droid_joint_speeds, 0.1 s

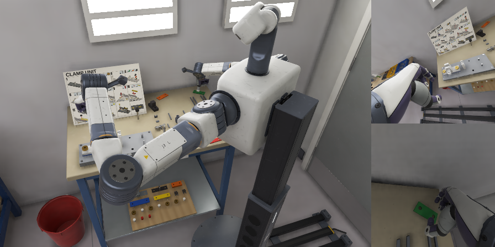R joints 54 40 -69 54 32 -68 91, 653 -465 30, -1 2 -100, 42 -91 -2, 27, tips 16 18 107, 16 76 108, 6 44 74, -10 40 66, -21 39 59. L joints 72 93 -54 121 88 -70 20, 450 400 388, 0 0 -100, -98 18 0, 25, tips 15 -19 125, 15 -75 125, 7 -43 74, -10 -40 66, -22 -39 60. Torso joints 835. Base. Camera -319 777 1015, 51 -58 -63, -74 -67 2

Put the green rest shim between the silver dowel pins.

[-0.02, -0.08, 0.00, -0.15, -0.02, 0.09, -0.01, 0.72, 0.000, 0.000, 0.000, 0.000, 0.000, 0.000, 0.000, 0.000, 0.000, 0.000, 0.000, 0.000, 0.000, 0.000, 0.000, 0.00, -0.01, 0.00, 0.00, 0.00, 0.00, 0.00, 0.73, 0.000, 0.000, 0.000, 0.000, 0.000, 0.000, 0.000, 0.000, 0.000, 0.000, 0.000, 0.000, 0.000, 0.000, 0.000, 0.000, 0.000, 0.000, 0.00]
